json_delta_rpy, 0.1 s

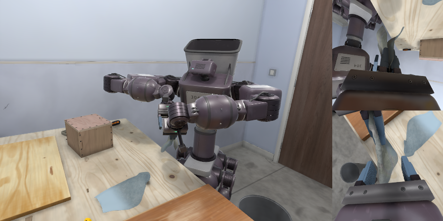R 589 -63 1021, 58 32 -75, 50 -87 1, 63. L 650 -17 1010, -57 -33 -75, 50 -87 0, 2. Camera 1365 260 1349, -88 -38 -29, -41 91 3

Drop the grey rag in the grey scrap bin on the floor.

{"right": {"position": {"x": 0.5, "y": 0.2, "z": -0.2}, "grip": 1.00}, "left": {"position": {"x": -10.8, "y": 15.6, "z": -0.8}, "rotation": {"roll": 0.9, "pitch": -1.3, "yaw": 2.2}, "grip": 0.00}}
